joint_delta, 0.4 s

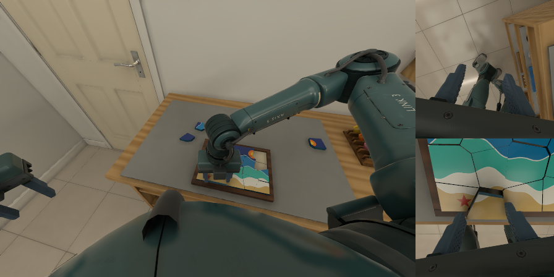R joints 95 33 -109 129 -97 75 -72, 308 -95 61, 0 0 -100, -22 -98 0, 59. L joints 59 89 -55 133 -87 94 75, 304 347 148, 0 0 -100, 53 -85 0, 56. Torso joints 420. Base. Head -13 48. Camera 106 -18 486, 65 -15 -74, -22 -97 0

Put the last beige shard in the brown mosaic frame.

R491500493495488495498491 B500500500
